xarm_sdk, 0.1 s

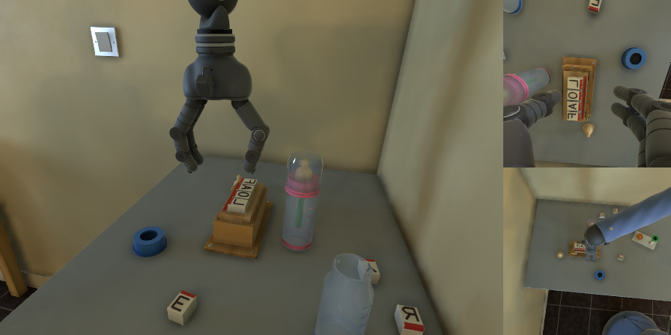R 546 -524 165, 2 -2 -100, -20 98 -3, 80, tips 0 -52 177, 15 50 178, -15 51 178. Base. Camera 123 -755 365, 85 34 -41, 39 -92 3
arm.set_servo_cartesian([545.6, -523.8, 164.6, -178.5, 0.6, -168.5])
arm.set_gripper_position(444)
arm.move_thumb(0.0, -51.6, 176.9)
arm.move_index(15.2, 50.5, 178.4)
arm.move_middle(-15.2, 50.5, 178.4)
base.move(0.0, 0.0, 0.0)

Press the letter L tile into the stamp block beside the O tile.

arm.set_servo_cartesian([543.6, -513.1, 200.6, -178.7, 0.3, -168.5])
arm.set_gripper_position(441)
arm.move_thumb(0.0, -50.6, 175.8)
arm.move_index(15.2, 50.5, 178.2)
arm.move_middle(-15.2, 49.5, 178.1)
